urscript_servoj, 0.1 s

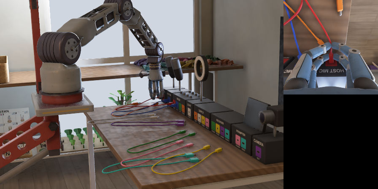R joints -42 66 64 -1 49 -48, 801 482 38, 2 0 -100, -1 100 0, 0, tips 18 -6 145, 18 9 145, -18 12 146, -18 -11 146. Torso joints 446. Base. Camera 86 -1744 527, 27 94 -20, 96 -28 -3
servoj([-0.7353, 1.1527, 1.1211, -0.0135, 0.8510, -0.8377])
rq_move(255)
set_thumb([0.018, -0.006, 0.145])
set_index([0.018, 0.009, 0.145])
set_middle([-0.018, 0.012, 0.146])
set_ring([-0.018, -0.011, 0.146])
set_torso([0.446])
set_base([0.000, 0.000, 0.0000])

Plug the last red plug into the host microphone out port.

servoj([-0.7357, 1.1529, 1.1235, -0.0146, 0.8465, -0.8347])
set_thumb([0.018, 0.005, 0.137])
set_index([0.018, -0.012, 0.132])
set_middle([-0.018, -0.012, 0.132])
set_ring([-0.018, 0.012, 0.132])
